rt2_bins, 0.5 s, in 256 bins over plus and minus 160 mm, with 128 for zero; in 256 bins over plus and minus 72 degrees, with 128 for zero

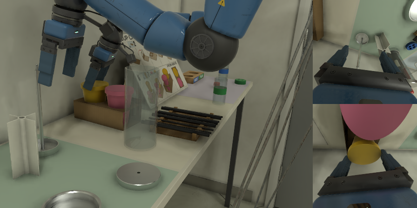R 655 -33 122, 36 11 -92, -30 95 0, 89. L 541 238 207, 22 6 -97, -26 97 0, 94. Base. Camera 30 747 362, 43 -85 -30, -89 -46 4

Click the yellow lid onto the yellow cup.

0 125 126 149 128 128 128 0 128 128 128 128 128 128 1 128 128 128
